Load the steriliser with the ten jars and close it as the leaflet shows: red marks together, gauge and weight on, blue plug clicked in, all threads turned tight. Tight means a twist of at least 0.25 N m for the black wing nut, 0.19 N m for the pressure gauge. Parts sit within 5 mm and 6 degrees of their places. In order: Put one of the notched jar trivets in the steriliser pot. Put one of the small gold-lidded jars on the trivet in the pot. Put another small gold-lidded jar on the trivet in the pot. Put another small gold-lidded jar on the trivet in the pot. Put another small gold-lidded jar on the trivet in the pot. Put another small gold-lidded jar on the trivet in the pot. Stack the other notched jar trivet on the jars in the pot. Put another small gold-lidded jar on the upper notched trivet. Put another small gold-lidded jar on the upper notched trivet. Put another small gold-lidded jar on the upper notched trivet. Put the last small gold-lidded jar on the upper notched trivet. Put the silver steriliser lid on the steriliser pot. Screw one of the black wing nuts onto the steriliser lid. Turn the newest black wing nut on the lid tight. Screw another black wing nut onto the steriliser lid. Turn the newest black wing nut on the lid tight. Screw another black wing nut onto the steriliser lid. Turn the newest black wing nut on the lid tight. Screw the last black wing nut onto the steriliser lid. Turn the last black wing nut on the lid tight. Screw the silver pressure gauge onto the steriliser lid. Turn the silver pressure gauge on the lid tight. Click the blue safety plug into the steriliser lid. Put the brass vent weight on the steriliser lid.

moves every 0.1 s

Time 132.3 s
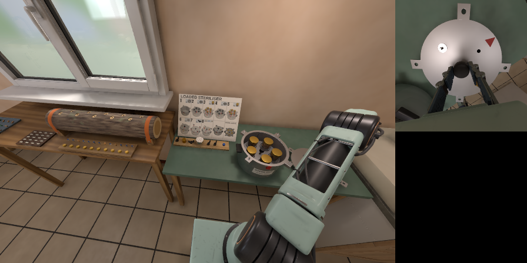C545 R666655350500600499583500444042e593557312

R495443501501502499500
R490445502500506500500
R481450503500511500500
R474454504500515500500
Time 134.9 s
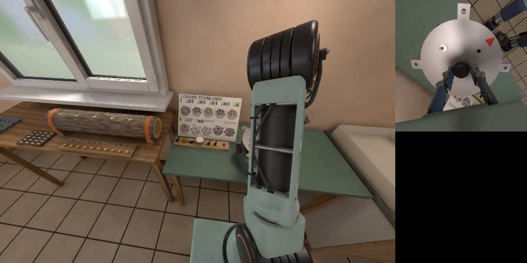C545 R587622363500600499444499417042e530515308

hold
R500501499501500500500
R501505499
R501504499
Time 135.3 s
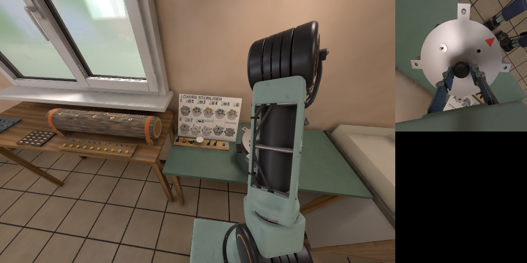C545 R587625362500600500444500417042e530515308

R500502499
R499501499
R500500499
R500498500
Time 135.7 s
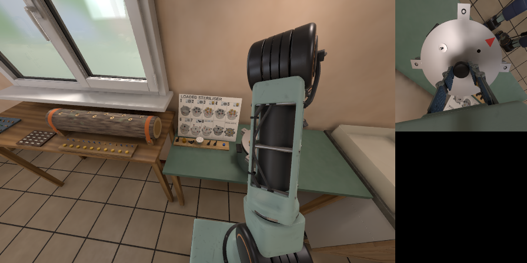C545 R587626362500600500444500417042e530516309

hold
hold
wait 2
R500501500
R500504499
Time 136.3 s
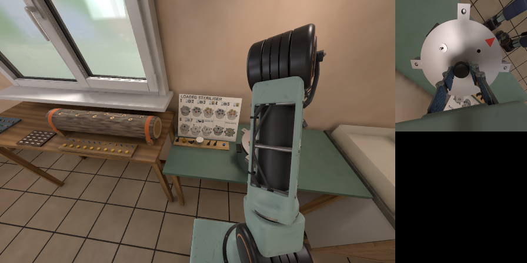C545 R587627363500600500444500417042e530516309

R500505499
R500503499
R500501500
hold
hold
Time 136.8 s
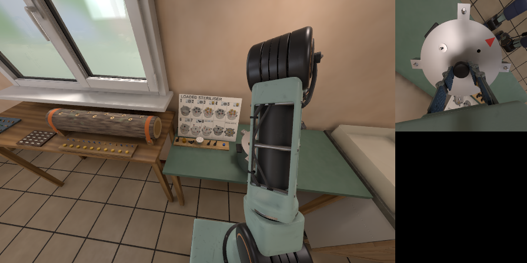C545 R587629363500600500444500417042e531517310

R500501500500500500516
hold
hold
hold
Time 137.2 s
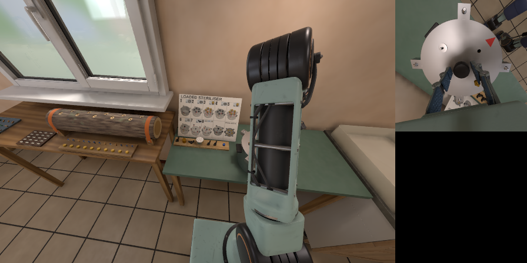C545 R587630363500600500444500417059e531517311

R499500499
hold
hold
hold
R500498500
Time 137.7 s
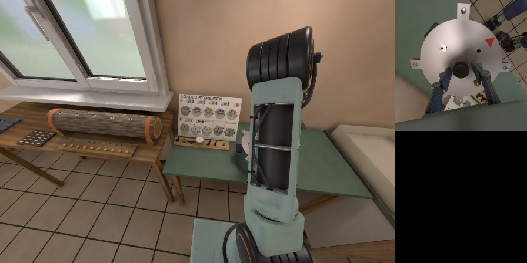C545 R587630362500600500444500417058e531517310

R500492500e499492500
R500483500e499483501
R500477500e500478500
R500474500e500477498
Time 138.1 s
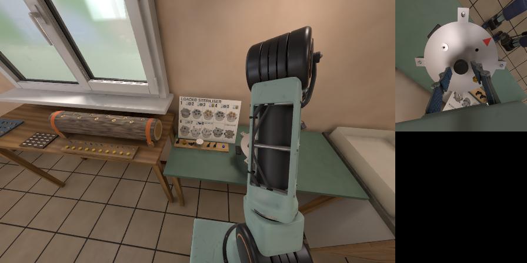C545 R587629362500600500444500417058e530517310

R500475500e500478498
R500479500e500479500
R500482500e500480501
R500487500e500482503
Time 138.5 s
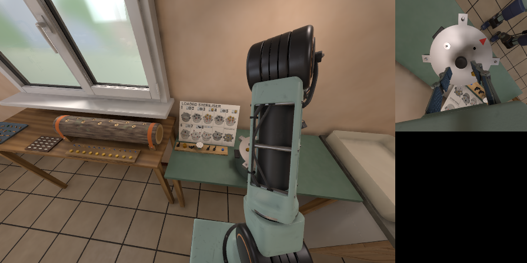C545 R587628363500600500444500417058e530517310

R500494500
hold
hold
hold
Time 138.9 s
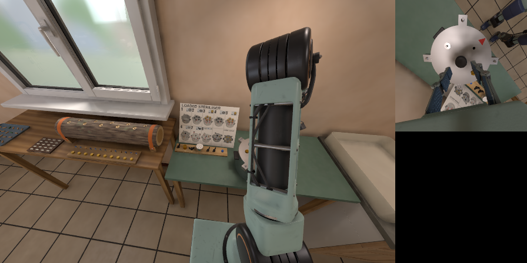C545 R587630362500600500444500417058e530517311

hold
R494502502500493500500
R487504505500485500493
R479507509500475500500
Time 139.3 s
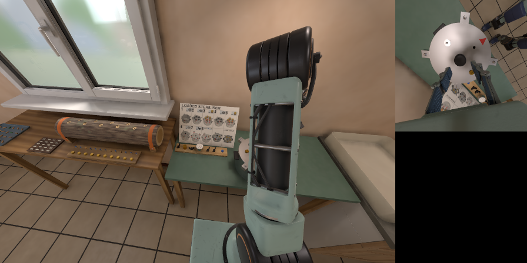C545 R585630364500600500453500412057e530517310

R472510511500467500500
R468512513501462500500
R466513514501459500500
R466513514500458500500
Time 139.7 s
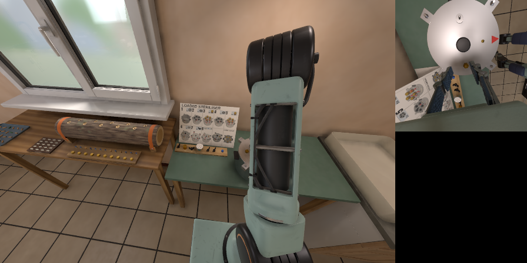C545 R571636369500600500508500400051e529516310

R465513514500458500500
R465513514500458500500
R465513515501457500500
R466513515501458500500
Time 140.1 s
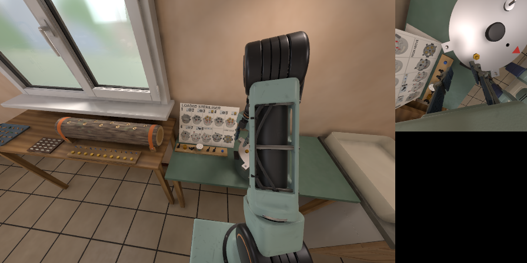C545 R556642375500600500567500426051e528518311

R466513514500458500500
R466513514500459500500
R466513514500459500500
R465513514500459501500
